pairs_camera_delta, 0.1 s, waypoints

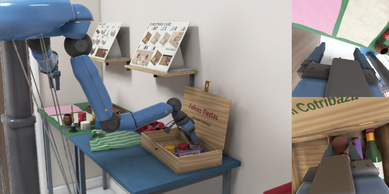R 237 218 1720, 47 79 39, 41 19 -89, 48. L -645 -67 2433, 1 98 21, 62 16 -77, 94. Base. Camera 662, -1 -98 -21

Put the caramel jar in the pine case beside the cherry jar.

R: position x=+0 y=+12 z=+2 rotation rx=-0.4 ry=+0.0 rz=+0.3 grip=-9 | L: position x=+1 y=+0 z=+0 rotation rx=+0.4 ry=+0.1 rz=-0.3 | base forward=+0 left=+0 turn_left=+0.0
